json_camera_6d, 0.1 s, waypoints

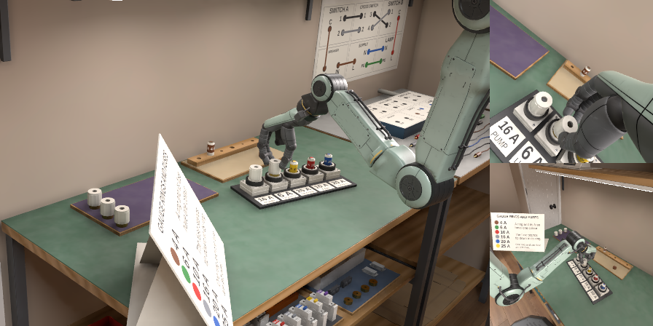R 84 -7 1696, -8 92 38, -76 -31 58, 25, tips 20 33 148, 31 78 149, 8 78 149, -13 49 70. Base. Camera 723, 8 -92 -38
{"arm": {"position": [0.084, -0.007, 1.696], "rotation": [-0.649, 0.242, -0.722, -0.757, -0.305, 0.578], "gripper": 0.025, "thumb": [0.020, 0.033, 0.148], "index": [0.031, 0.078, 0.149], "middle": [0.008, 0.078, 0.149], "ring": [-0.013, 0.049, 0.070]}, "base": [0.000, 0.000, 0.000]}

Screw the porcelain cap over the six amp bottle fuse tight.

{"arm": {"position": [0.084, -0.007, 1.697], "rotation": [-0.949, 0.048, -0.311, -0.305, -0.390, 0.869], "gripper": 0.011, "thumb": [0.021, 0.051, 0.143], "index": [0.030, 0.071, 0.147], "middle": [0.008, 0.070, 0.147], "ring": [-0.014, 0.052, 0.067]}, "base": [0.000, 0.000, 0.000]}
